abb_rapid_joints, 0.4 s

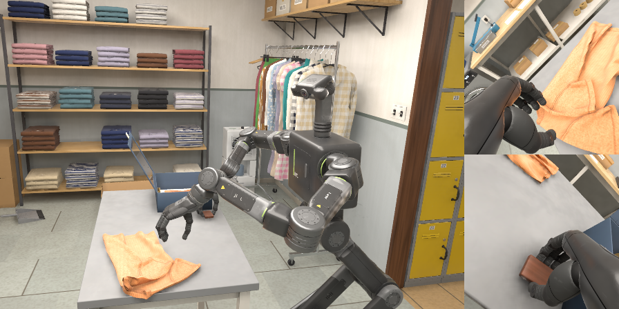R joints 72 73 -94 131 35 -56 66, 393 -257 19, 0 0 -100, 99 15 0, 35, tips 15 21 124, 21 72 125, 4 72 124, -12 72 122, -28 69 109. L joints 74 45 -62 98 55 -74 37, 579 199 153, 5 -1 -100, -98 20 -5, 42, tips 15 -18 124, 21 -75 125, 4 -76 126, -13 -76 122, -27 -78 109. Torso joints 278. Base. Camera 683 1308 713, -23 -94 -26, -97 23 4
T_ROB_R: MoveAbsJ [71.6,73.3,-93.5,130.7,34.9,-56.5,66.2], vmax, fine, tool0;
T_ROB_R: g_MoveTo 35.3;
T_ROB_R: Set_thumb [14.7,21.3,124.3];
T_ROB_R: Set_index [21.0,71.6,125.2];
T_ROB_R: Set_middle [3.8,71.7,124.4];
T_ROB_R: Set_ring [-12.0,71.6,121.6];
T_ROB_R: Set_little [-27.9,68.6,109.1];
T_ROB_L: MoveAbsJ [73.9,44.7,-61.8,97.9,54.6,-73.6,36.8], vmax, fine, tool0;
T_ROB_L: g_MoveTo 42.4;
T_ROB_L: Set_thumb [15.5,-18.1,124.1];
T_ROB_L: Set_index [21.0,-75.4,125.0];
T_ROB_L: Set_middle [4.4,-75.6,125.5];
T_ROB_L: Set_ring [-12.5,-75.5,121.8];
T_ROB_L: Set_little [-27.4,-77.6,109.0];
Set_torso [278.0];
Set_base [0.0,0.0,0.0];

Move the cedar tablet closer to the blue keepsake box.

T_ROB_R: MoveAbsJ [70.9,73.1,-93.8,130.2,33.9,-55.8,66.6], vmax, fine, tool0;
T_ROB_R: g_MoveTo 20.6;
T_ROB_R: Set_thumb [14.7,35.3,121.3];
T_ROB_R: Set_index [20.7,63.5,124.2];
T_ROB_R: Set_middle [3.9,67.8,123.1];
T_ROB_R: Set_ring [-12.3,69.5,121.1];
T_ROB_R: Set_little [-27.8,69.0,109.1];
T_ROB_L: g_MoveTo 42.3;
T_ROB_L: Set_thumb [15.2,-17.5,124.6];
T_ROB_L: Set_index [21.0,-75.4,125.1];
T_ROB_L: Set_middle [4.0,-76.0,125.4];
T_ROB_L: Set_ring [-13.2,-74.8,122.1];
T_ROB_L: Set_little [-27.3,-77.7,108.9];
Set_base [0.0,-0.1,0.0];
